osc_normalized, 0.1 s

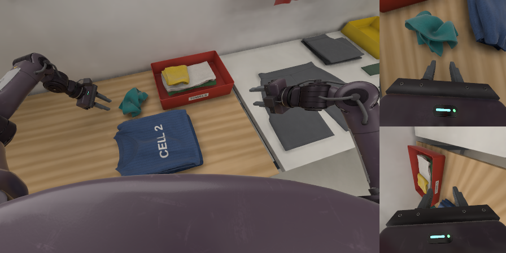R 507 -262 200, 58 41 -71, -58 -41 -71, 50. L 559 406 74, 13 -47 -87, -99 -3 -13, 35. Base. Head 0 62. Camera 120 1 677, 47 0 -88, 0 -100 0

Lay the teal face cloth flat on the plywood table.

[0.000, 0.000, 0.000, 0.000, 0.000, 0.000, 0.10, 0.004, -0.029, 0.003, 0.000, 0.002, 0.006, 0.37, -0.014, 0.044, -0.010, 0.000, 0.000]
